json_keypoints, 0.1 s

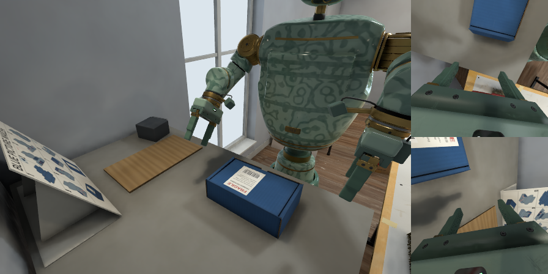R 498 -198 159, 62 -2 -79, 79 -3 62, 80. L 495 213 183, 17 -17 -97, -99 2 -17, 91. Base. Camera 916 191 474, -67 -57 -48, -62 78 -5
{"right": {"points": [424.2, -195.8, 253.5, 459.0, -196.7, 128.2, 537.7, -199.7, 190.2]}, "left": {"points": [474.9, 233.1, 299.4, 440.4, 213.8, 173.3, 549.3, 211.9, 192.3]}, "base": [0.0, 0.0, 0.000]}

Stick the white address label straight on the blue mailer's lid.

{"right": {"points": [424.8, -196.2, 254.0, 459.7, -197.2, 128.7, 538.4, -200.2, 190.8]}, "left": {"points": [474.8, 233.4, 299.4, 440.3, 214.2, 173.4, 549.2, 212.4, 192.3]}}
